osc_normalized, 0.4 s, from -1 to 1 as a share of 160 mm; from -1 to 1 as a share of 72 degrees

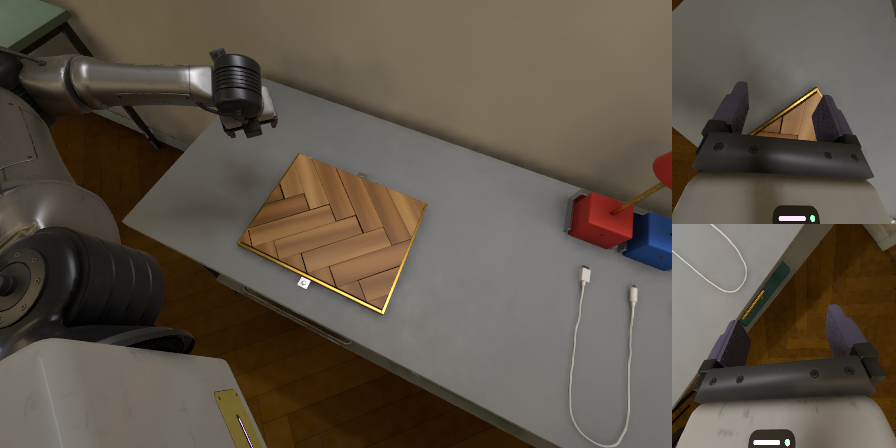R 415 -385 166, 48 -7 -88, -16 -99 0, 94. L 316 556 173, 12 47 -88, 97 -26 -1, 80. Base. Head 56 63. Camera 195 52 651, 25 37 -89, 83 -56 0

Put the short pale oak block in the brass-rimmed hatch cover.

done
